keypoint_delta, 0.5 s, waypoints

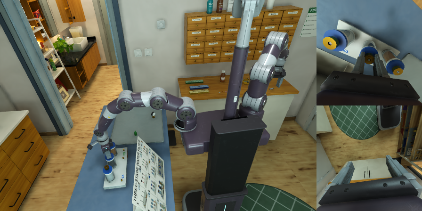R 717 684 1096, 0 100 0, -99 0 -10, 94. L -386 962 801, 0 100 0, -37 0 93, 27. Base. Camera 1111, -4 59 81, 100 6 0

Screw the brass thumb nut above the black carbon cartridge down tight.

R500500500 L499499500496499515506499487 B500500500
